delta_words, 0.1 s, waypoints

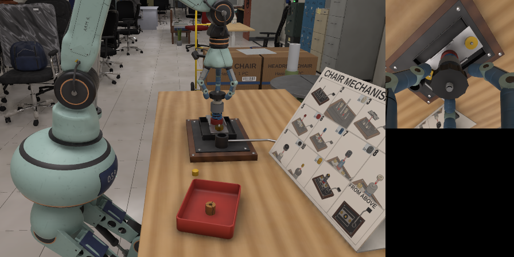R 80 309 1027, 0 100 1, 91 0 41, 59, tips 0 -38 147, 32 19 147, -32 19 146. Base. Camera 1304, 0 39 92, 100 0 0

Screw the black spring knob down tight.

R down 1 ccw 27 open 1t500500500i500500500m500500500 B500500500
